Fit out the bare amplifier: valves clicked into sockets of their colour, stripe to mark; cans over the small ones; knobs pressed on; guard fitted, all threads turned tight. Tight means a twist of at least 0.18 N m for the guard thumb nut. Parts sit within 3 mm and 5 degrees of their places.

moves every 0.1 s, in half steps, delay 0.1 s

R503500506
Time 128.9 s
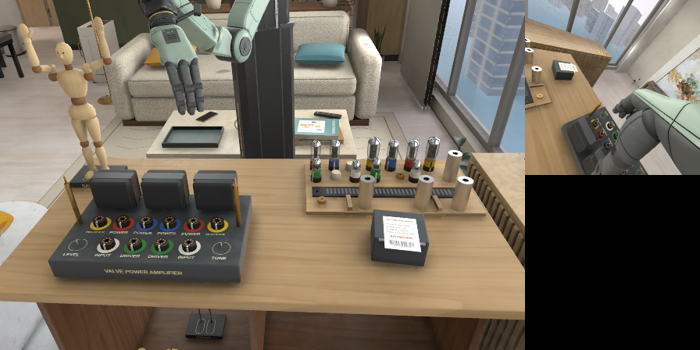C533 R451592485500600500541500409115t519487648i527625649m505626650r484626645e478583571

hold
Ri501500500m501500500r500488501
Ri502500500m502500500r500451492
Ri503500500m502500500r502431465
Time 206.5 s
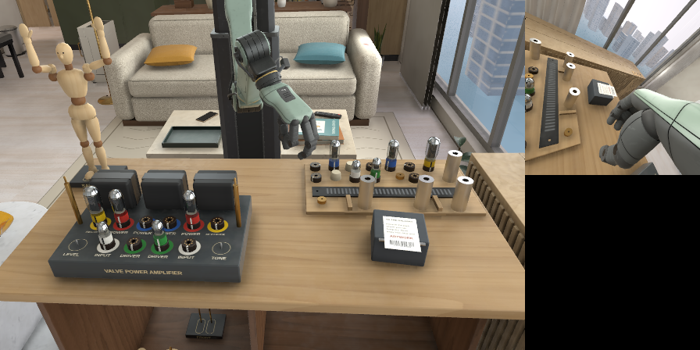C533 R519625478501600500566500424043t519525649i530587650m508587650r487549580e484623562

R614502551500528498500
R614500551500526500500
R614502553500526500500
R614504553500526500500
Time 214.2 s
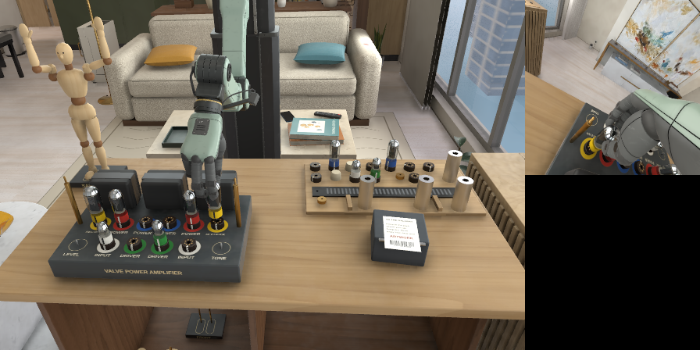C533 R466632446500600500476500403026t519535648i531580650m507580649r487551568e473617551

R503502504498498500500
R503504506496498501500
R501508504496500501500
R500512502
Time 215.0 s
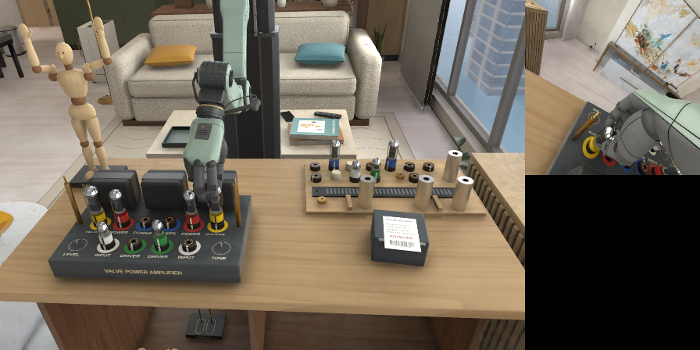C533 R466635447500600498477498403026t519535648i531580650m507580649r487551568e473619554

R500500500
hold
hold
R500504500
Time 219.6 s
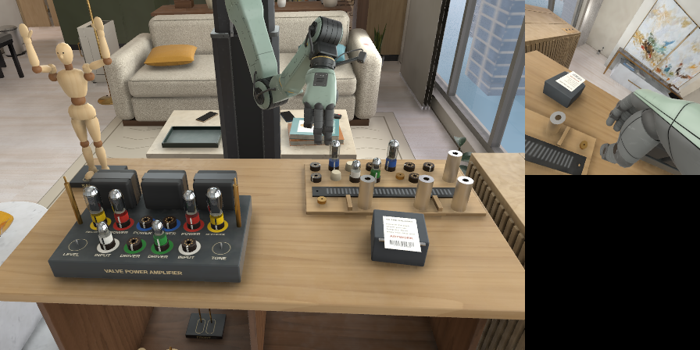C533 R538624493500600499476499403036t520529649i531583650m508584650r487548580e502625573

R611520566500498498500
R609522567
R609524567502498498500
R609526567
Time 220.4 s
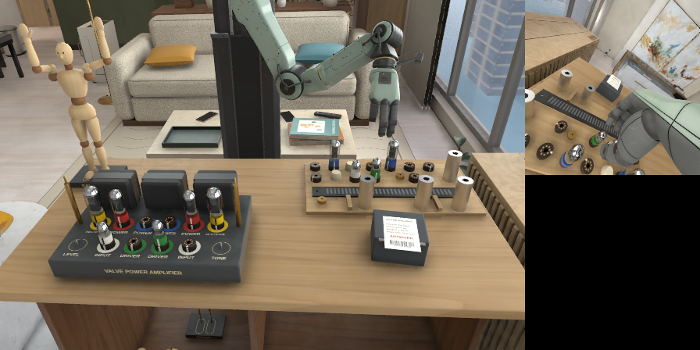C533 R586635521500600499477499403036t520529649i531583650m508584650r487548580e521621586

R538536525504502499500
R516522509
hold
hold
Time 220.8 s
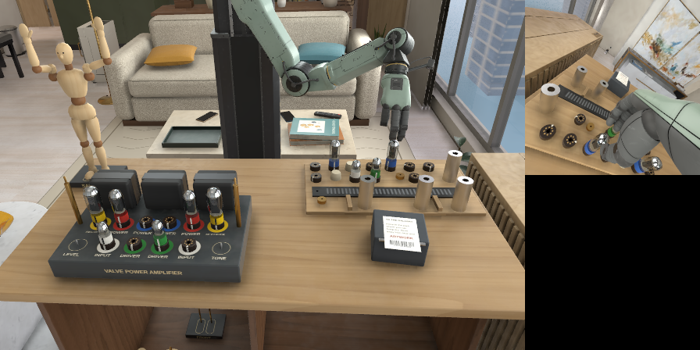C533 R594641526500600500475500403036t520529649i531583650m508584650r487548580e526619588

R498500500
R498504500
R498516500
R498530498t500502500i500499500m500499500
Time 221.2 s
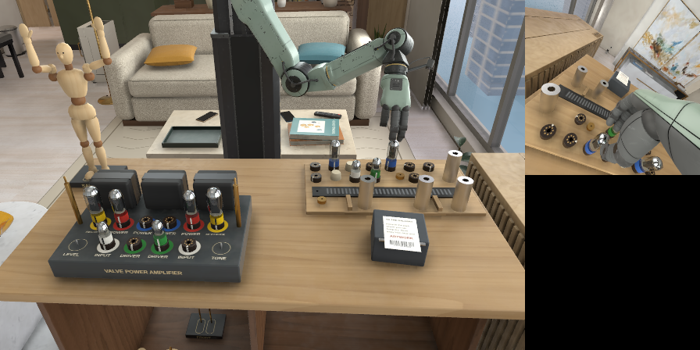C533 R594642526500600500476500403036t520529649i531583650m508584650r487548580e525620588

R500538498t500506500i500496500m500495500
R500536500
R500526500t500505500i500496500m500495500
R500516500t500504500i500496500m500495500
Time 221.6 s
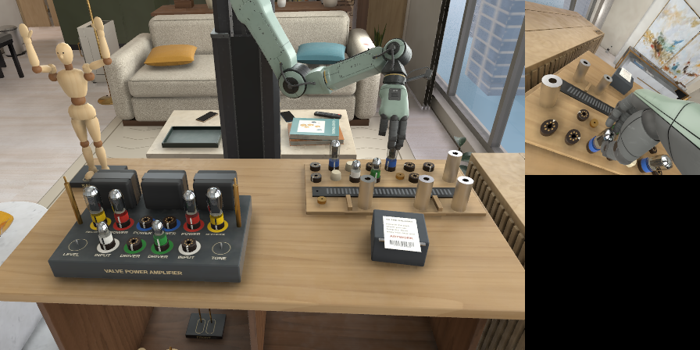C533 R594650526500600500476500403027t520534649i531580650m508579650r487548580e523621589

Rt500499500i500496500m499500500
Rt500507498i499498500m500497499
Rt502523493i498492497m499491496r500501497
Rt503530490i498488496m499487495r500500496
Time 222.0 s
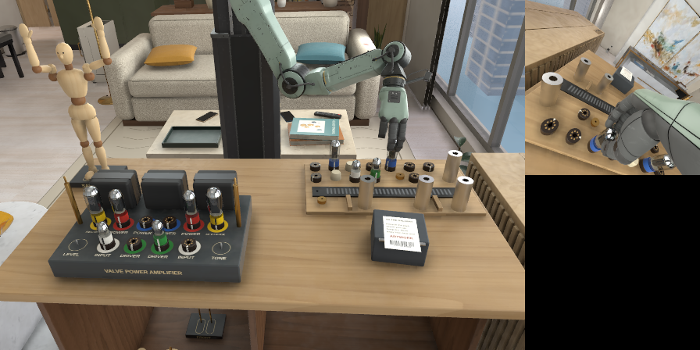C533 R594651526500600500476500403024t519534649i531578650m508578650r487548579e522621589

hold
Ri498487496m500486495r500500497
R500498500t502526491r500500497
R500486500r500500497
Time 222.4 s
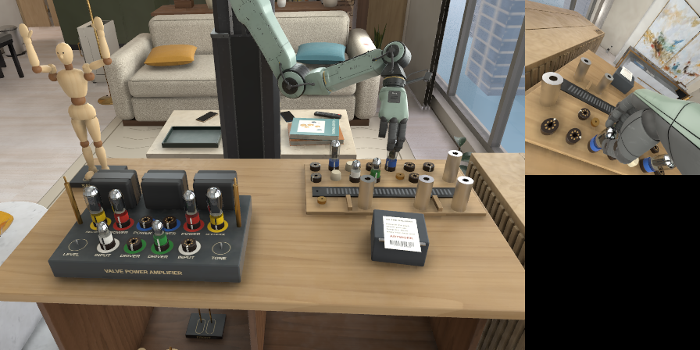C533 R594651526500600500476500403022t520537648i531578650m508577650r487549575e522621589

R500470500r500501497
R500450500r500501497
R500436500
R500436500t502528490i498486496m500486494r500501497
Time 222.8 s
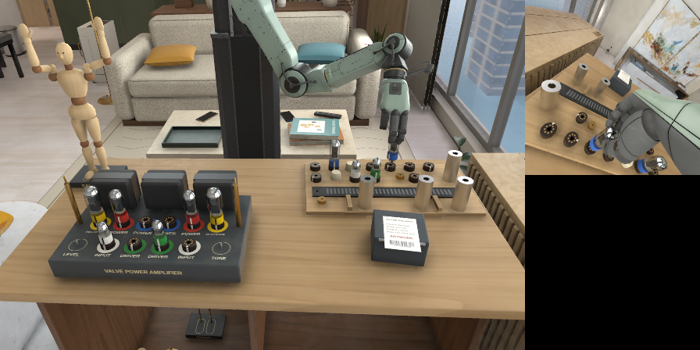C533 R594643526500600500476500403022t520537648i530578650m508577650r487550571e524620588

R500446500t502532488i498484495m499484493
R498468500t503536485i498482494m499482492r500501498
Rt503537484i498481493r500501499
Rm500481491
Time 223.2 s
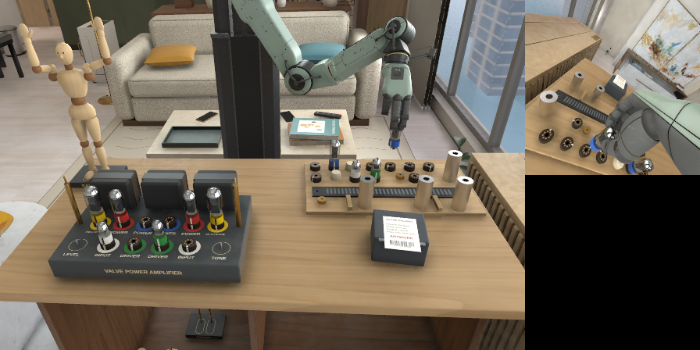C533 R594633526500600500476500403021t520537648i531577650m507577650r487551568e528618587

hold
R498500498
R477496488498494500500
R450492475498488498500
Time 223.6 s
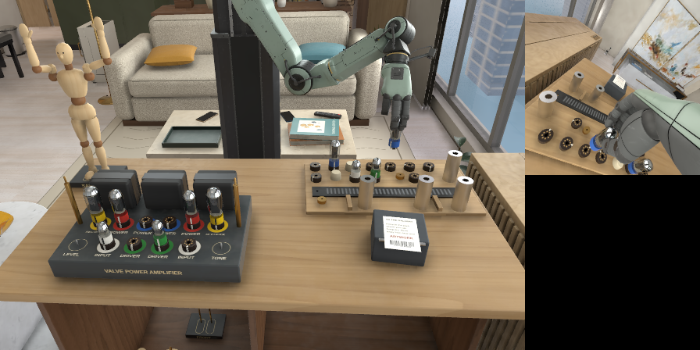C533 R593633526500600500476500403021t520537648i532577649m509577650r487551568e528618587

R419484461498486498500
R397478451498484498500
R386476447500482500500
R384476447500482502500
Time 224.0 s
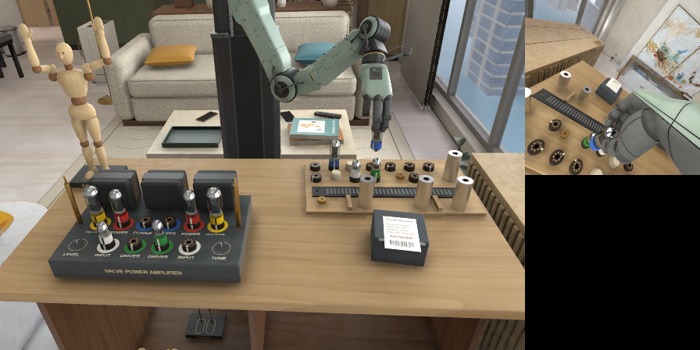C533 R574629517501600499488499401021t520537648i532577649m509577650r487551568e516623585

R386476447500484502500
R386476447500484502500
R384476447500484502500
R384476447500486502500
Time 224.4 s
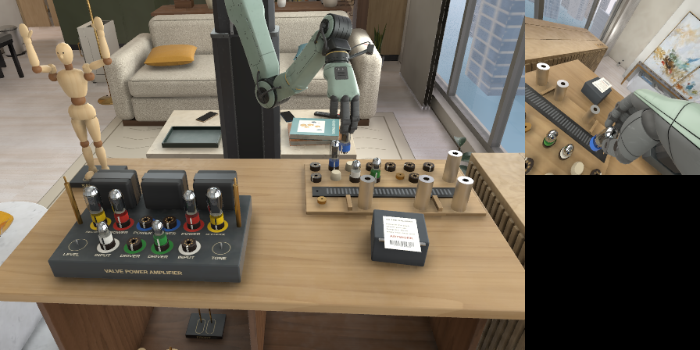C533 R549624505501600500501500400021t520537648i532577649m509577650r487551568e503627581

R386478449500486502500
R388480448500486500500
R390480448498486500500
R390480448498486502500
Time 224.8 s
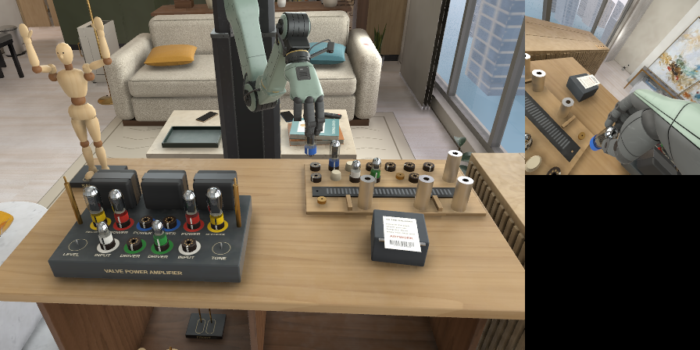C533 R523619494501600500513500401021t520537648i532577649m509577650r487551568e493628575

R390482448500486502500
R390482448500486502500
R388484448498484502500
R384486447498484500500
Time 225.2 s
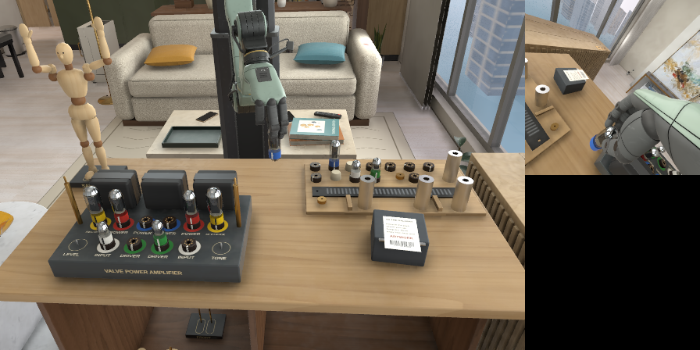C533 R499615483500600500524500403021t520537648i532577649m509577650r487551568e482625566

R382488448500486500500
R382490448500486502500
R381494446498484502500
R384498447498484502500
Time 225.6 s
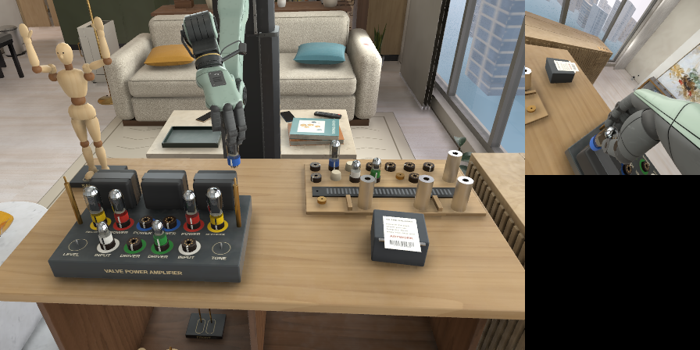C533 R473613471500600500536500407021t520537648i532577649m509577650r487551568e468620556

R384506447498486502500
R384514449498486500500
R387526451498486500500
R391538454498486500500
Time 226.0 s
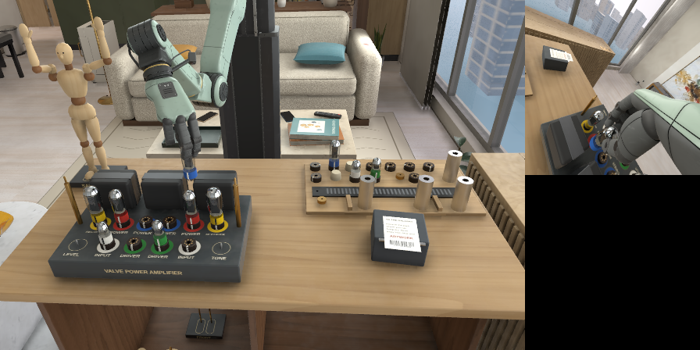C533 R447615460500600500547500412021t520537648i532577649m509577650r487551568e454612548

R402548458498486502500
R413554462500488502500
R429554469500490500500
R455552480498494500500
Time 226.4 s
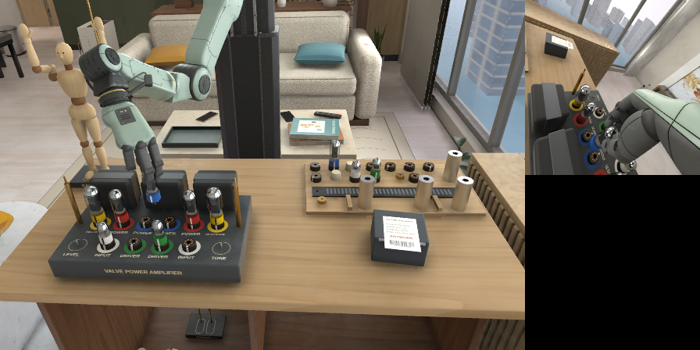C533 R425626451500600501556501417021t520537648i532577649m509577650r487551568e442603544

R480544492498498502500
R495522497
R502504500
hold
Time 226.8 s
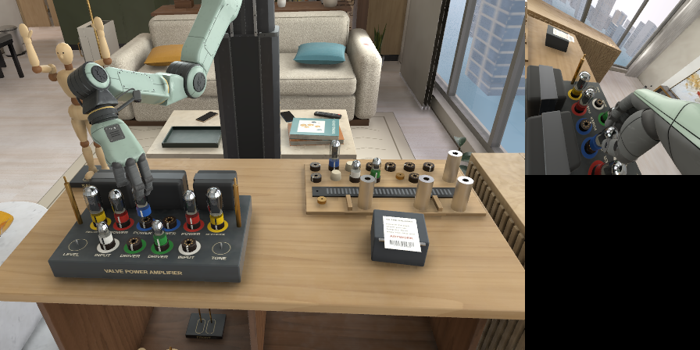C533 R421633449500600500558500418021t520537648i532577649m509577650r487551568e439601543

hold
hold
R502500500
hold
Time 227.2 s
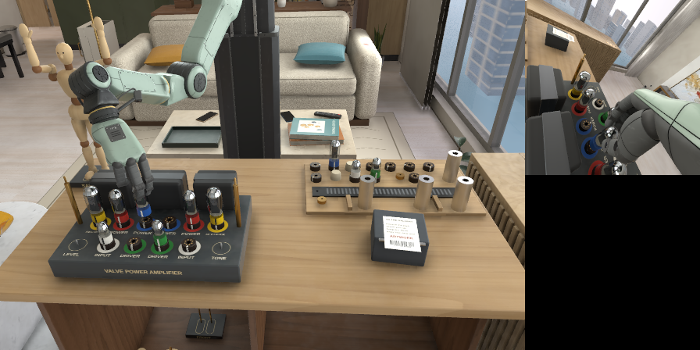C533 R421633450500600500558500418021t520537648i532577649m509577650r487551568e439602543

R502498500
Rt504536485i496481493
R502500498500498500500
hold
R500500500t503531488i496483495m499483493r500501499
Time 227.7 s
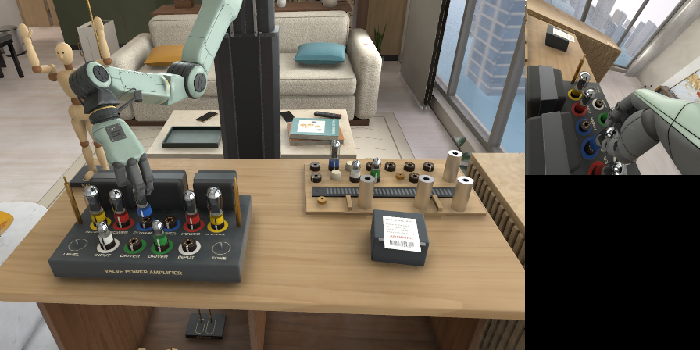C533 R421633449500600500558500419021t520537648i532577649m509577650r487551568e439601543

R498500502498500500500t502525491i497487496m499486494
R499502504494500503500
R501508504
R500512502
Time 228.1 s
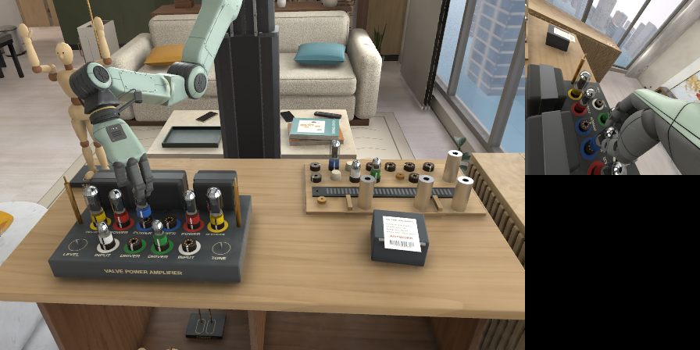C533 R421634450499600498558499419021t520537648i531577650m508577650r487552567e439602544

R500514502
R500514502
R500510502
hold
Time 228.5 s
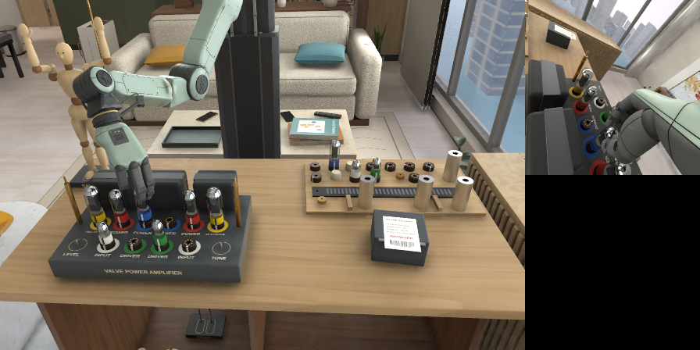C533 R421637450498600498558499419021t520537648i531577650m508577650r487552567e440604545

hold
R500504498
R500510498
R502514498
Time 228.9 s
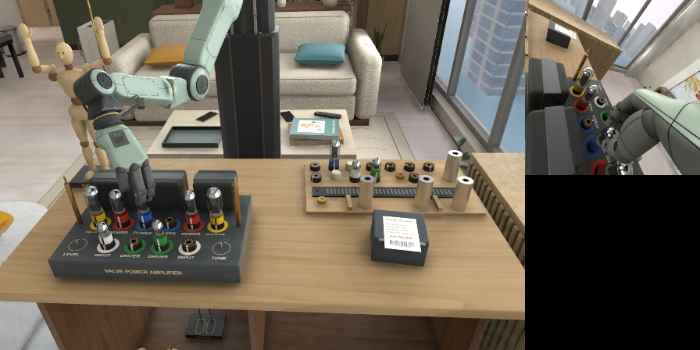C533 R421638450498600498558499419021t520537648i531577650m508577650r487552567e440604545

R502516500
R502522500t502529490i497484495m499485494
R500528500t502533488i497483494m499483493
R500532500t503536485i497481493m499482492
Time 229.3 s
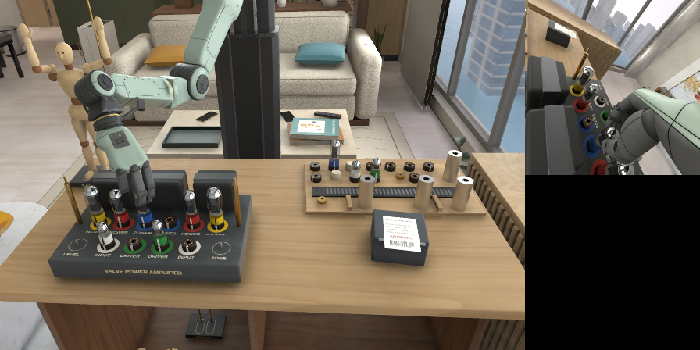C533 R421638450498600497558498419021t520537648i531577649m508577649r487552567e440604545

R500534500t504538484i498482494
R502536500
R504538499i497483494
R504540499
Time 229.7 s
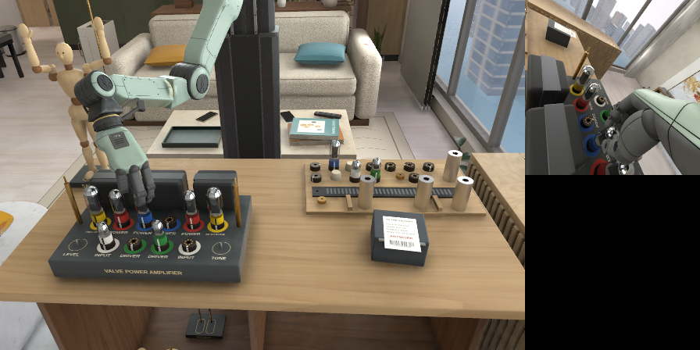C533 R421639450498600496558498419020t520537648i532576649m508576649r487552567e440604545

R504538499
R504526499
R502512500
R502502500
R504492499
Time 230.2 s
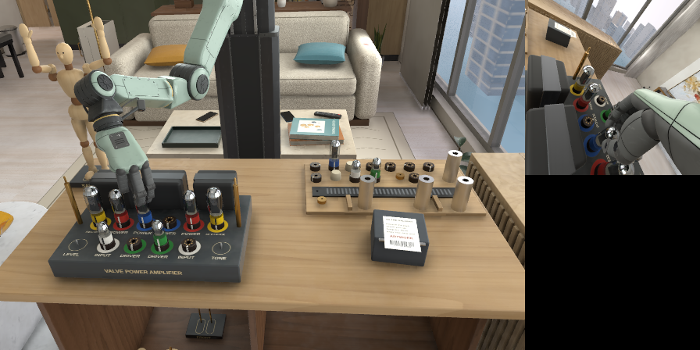C533 R421639450498600497558499419021t520537648i531576649m508576649r487552567e440604545

R504490499
hold
hold
R504494499t502520494i499491498m500491497
R504498499t501500500i500499500m500499500
